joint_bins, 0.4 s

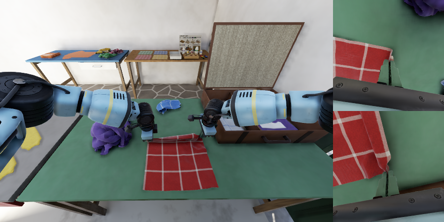R joints 120 31 -125 91 -87 56 -35, 545 -198 867, 12 1 -99, 99 5 12, 2. L joints 120 16 -125 90 94 -55 -15, 523 88 864, 11 -1 -99, 99 6 11, 2. Torso joints 454. Base. Head 0 41. Camera 169 0 1377, 75 0 -66, 0 -100 0

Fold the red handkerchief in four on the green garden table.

141 154 132 188 85 135 175 10 147 138 125 184 93 129 184 12 128 128 128 128 128 128
